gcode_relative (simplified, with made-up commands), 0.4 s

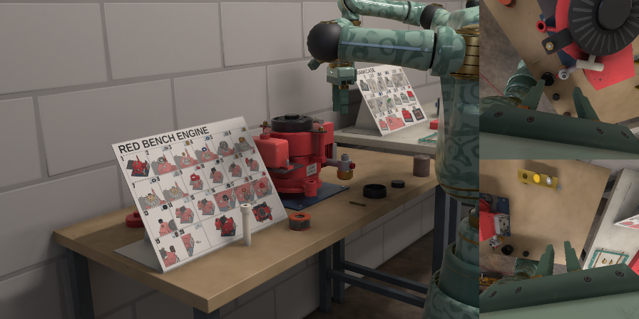R 471 -401 1112, 0 0 -100, 8 -100 0, 21. L 420 -15 1020, 0 0 -100, 51 -86 0, 56. Base. Camera 66 1513 1263, 39 -89 -24, -92 -39 -5

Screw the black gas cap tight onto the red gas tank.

T2 G91 G1 X-62.5 Y-51.1 Z-68.9 A0.3 B0.1 C18.6 S55.6
